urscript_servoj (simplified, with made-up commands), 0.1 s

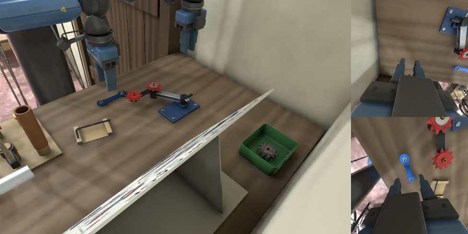R joints -55 -2 102 0 -100 -30, 280 64 891, 0 0 -100, 100 -9 0, 50. L joints 31 -11 118 1 -108 -30, 324 357 934, 0 -1 -100, 1 -100 1, 26. Torso joints 797. Base. Camera 808 -184 1276, -51 53 -68, 68 73 6
right: servoj([-0.9529, -0.0332, 1.7755, -0.0037, -1.7426, -0.5309])
right: rq_move(120)
left: servoj([0.5347, -0.1896, 2.0647, 0.0131, -1.8784, -0.5246])
left: rq_move(185)
set_torso([0.797])
set_base([0.000, 0.000, 0.0000])

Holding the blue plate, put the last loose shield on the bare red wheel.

right: servoj([-0.9669, -0.0190, 1.7451, -0.0002, -1.7272, -0.6160])
left: servoj([0.5707, -0.1757, 2.0573, 0.0007, -1.8860, -0.5714])
set_base([0.000, 0.000, 0.0004])
